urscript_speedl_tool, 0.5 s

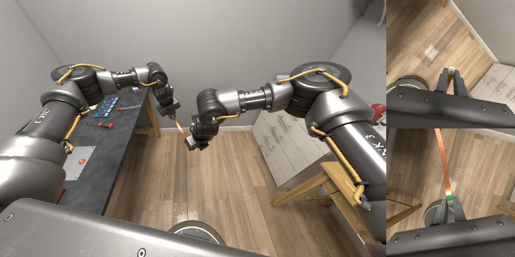R 10 502 345, -14 96 25, 86 -1 51, 14. L -120 501 559, 6 95 30, 84 -21 50, 14. Base. Camera 631, 0 74 68, 100 0 0

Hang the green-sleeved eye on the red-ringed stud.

speedl(in_tool([0.001, -0.001, 0.001, 0.00, 0.00, 0.00]), a=5) # right
rq_move(255) # right
speedl(in_tool([-0.001, -0.001, 0.001, 0.00, 0.00, 0.00]), a=5) # left
rq_move(254) # left
set_base([0.171, 0.025, 0.593])
